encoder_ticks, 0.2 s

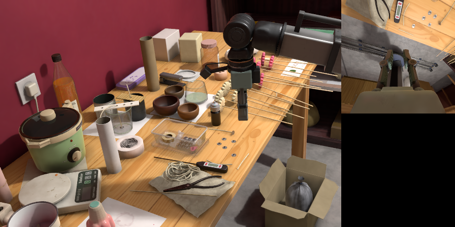R joints 20 103 120 93 0 -103 -11, 666 -224 960, 0 0 -100, -16 -99 0, 26. Torso joints 546. Base. Camera 812 755 1534, 4 -87 -49, -99 2 -12
2275,3219,120,93,2048,874,1928,26,546,0,0,2048

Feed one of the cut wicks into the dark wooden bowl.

2285,3171,135,108,2049,922,2044,12,546,0,0,2048
